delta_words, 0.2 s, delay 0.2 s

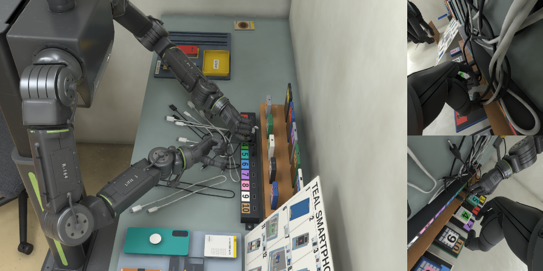R 78 1004 913, 97 14 -22, 22 0 98, 13, tips 14 21 91, 14 58 91, 5 37 63, -9 34 55, -18 32 50. L 163 1056 1069, 94 35 -4, 3 3 100, 3, tips 12 -27 91, 21 -48 93, 6 -38 53, -9 -36 47, -18 -35 43. Base. Camera 1109, 0 71 71, 100 0 0

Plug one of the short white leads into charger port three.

R away 1 tipaway 0 open 1t500499500i500500500m500500500r500500500l500500500 L away 1 tipaway 0 close 3t504489494i496512493m500500499r500500500l501501501 B500500500
